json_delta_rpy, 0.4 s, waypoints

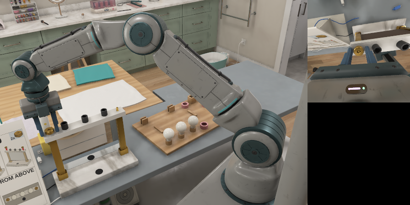R 612 304 239, 0 -1 -100, -31 -95 1, 36. Camera -158 560 759, 62 -59 -51, -71 -70 -5

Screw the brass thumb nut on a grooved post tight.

{"arm": {"position": {"x": 0.4, "y": 0.0, "z": 1.5}, "rotation": {"roll": 0.0, "pitch": 0.0, "yaw": 54.3}}}
